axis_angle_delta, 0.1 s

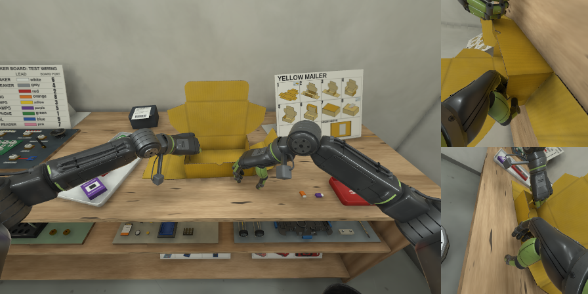R 455 -88 51, 0 0 -100, 45 89 0, 47, tips 15 16 125, 21 77 125, 4 78 125, -13 79 122, -27 80 109. L 614 119 41, 70 11 -71, -16 99 -1, 0, tips 17 -37 106, 19 -51 107, 7 -45 63, -10 -43 56, -22 -42 51. Base. Head 0 39. Camera 105 0 474, 78 0 -63, 0 -100 0

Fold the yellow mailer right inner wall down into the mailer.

right position: 0.2 0.1 -0.1; gripper: 4.6; thumb: 0.0 0.0 0.0; index: 0.0 0.0 0.0; middle: 0.0 0.0 0.0; ring: 0.0 0.0 0.0; little: -0.1 0.2 0.0
left position: -0.1 0.1 -1.3; rotation: 0.42 0.90 0.12 1.0; gripper: 0.0; thumb: 0.4 -2.1 -1.4; index: 0.5 1.9 -1.5; middle: 0.0 0.0 0.0; ring: 0.0 0.1 0.0; little: 0.0 0.0 0.0
head: 0.1 0.2
